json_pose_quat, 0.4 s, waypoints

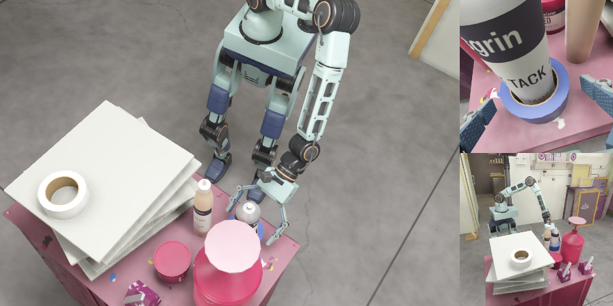R 635 266 38, 74 -18 -64, -24 -97 -1, 138. Camera 1181 398 1259, -51 -20 -84, -46 88 7
{"arm": {"position": [0.635, 0.266, 0.038], "rotation": [0.048, 0.899, -0.113, 0.420], "gripper": 0.138}}

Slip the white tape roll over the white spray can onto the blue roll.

{"arm": {"position": [0.616, 0.269, 0.120], "rotation": [0.055, 0.899, -0.122, 0.418]}}
